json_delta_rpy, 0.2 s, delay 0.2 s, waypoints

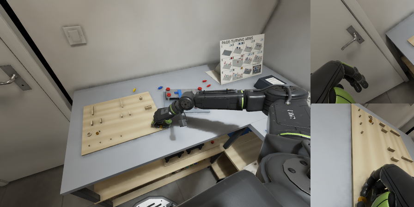R 428 -204 7, -1 1 -100, 49 87 1, 2, tips 18 33 106, 19 58 109, 6 44 67, -10 41 60, -21 40 54. L 427 417 342, 0 -1 -100, -100 -1 0, 33, tips 15 -23 124, 24 -70 125, 6 -71 125, -10 -40 66, -21 -39 60. Base. Head -23 46. Camera 96 -31 574, 64 -27 -72, -39 -92 0

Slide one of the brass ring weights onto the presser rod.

{"right": {"position": {"x": 0.6, "y": -0.6, "z": 11.6}, "rotation": {"roll": -0.7, "pitch": -0.3, "yaw": -0.3}, "grip": 0.00, "thumb": {"thumb_x": 0.2, "thumb_y": 2.8, "thumb_z": -1.4}, "index": {"index_x": -0.1, "index_y": -3.9, "index_z": -1.8}, "middle": {"middle_x": 0.0, "middle_y": 0.1, "middle_z": -0.2}, "ring": {"ring_x": -0.1, "ring_y": 0.1, "ring_z": 0.2}, "little": {"little_x": 0.3, "little_y": -0.5, "little_z": 0.2}}, "left": {"position": {"x": -0.4, "y": -0.7, "z": 0.4}, "rotation": {"roll": 0.1, "pitch": -0.3, "yaw": 0.0}, "grip": 0.35, "thumb": {"thumb_x": 0.1, "thumb_y": 0.2, "thumb_z": 0.0}, "index": {"index_x": 0.0, "index_y": -0.8, "index_z": 0.3}, "middle": {"middle_x": 0.0, "middle_y": 0.1, "middle_z": 0.1}, "ring": {"ring_x": 0.0, "ring_y": 0.0, "ring_z": -0.3}, "little": {"little_x": 0.3, "little_y": 0.1, "little_z": 0.2}}, "base": {"forward": 0.0, "left": 0.8, "turn_left": 0.0}}
